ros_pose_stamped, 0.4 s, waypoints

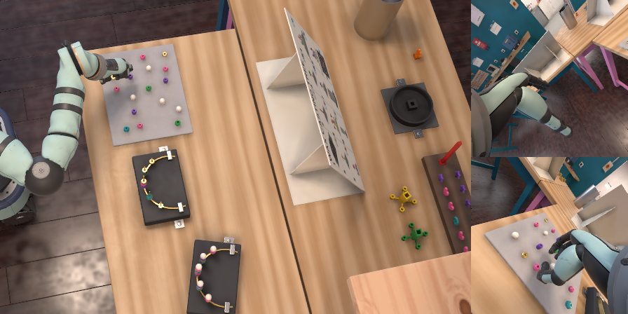R 540 -202 48, 0 0 -100, 100 5 0, 12, tips 14 22 90, 14 56 92, 5 37 62. L 513 226 314, 0 0 -100, -100 0 0, 81, tips 13 10 103, 18 -89 104, 3 -90 105. Base. Camera 340 -1144 1874, 21 32 -92, 93 -34 9
right_pose: {position: {x: 0.5398, y: -0.2022, z: 0.0476}, orientation: {x: 0.688, y: 0.726, z: -0.002, w: 0.001}}
right_gripper: {position: 0.0117}
right_thumb: {thumb_x: 0.0142, thumb_y: 0.0221, thumb_z: 0.0901}
right_index: {index_x: 0.0143, index_y: 0.0563, index_z: 0.0918}
right_middle: {middle_x: 0.0055, middle_y: 0.0365, middle_z: 0.0619}
left_pose: {position: {x: 0.5135, y: 0.2261, z: 0.3142}, orientation: {x: 0.707, y: -0.707, z: -0.001, w: 0.000}}
left_gripper: {position: 0.0806}
left_thumb: {thumb_x: 0.0128, thumb_y: 0.0103, thumb_z: 0.1033}
left_index: {index_x: 0.0178, index_y: -0.0890, index_z: 0.1043}
left_middle: {middle_x: 0.0034, middle_y: -0.0895, middle_z: 0.1052}
base: {forward: 0.0000, left: 0.0000, turn_left: 0.000}

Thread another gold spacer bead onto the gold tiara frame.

right_pose: {position: {x: 0.5409, y: -0.1743, z: 0.0300}, orientation: {x: 0.687, y: 0.726, z: -0.001, w: 0.000}}
right_gripper: {position: 0.0116}
right_thumb: {thumb_x: 0.0143, thumb_y: 0.0222, thumb_z: 0.0901}
right_index: {index_x: 0.0142, index_y: 0.0560, index_z: 0.0917}
right_middle: {middle_x: 0.0054, middle_y: 0.0367, middle_z: 0.0604}
left_pose: {position: {x: 0.5131, y: 0.2254, z: 0.3145}, orientation: {x: 0.707, y: -0.707, z: -0.001, w: 0.000}}
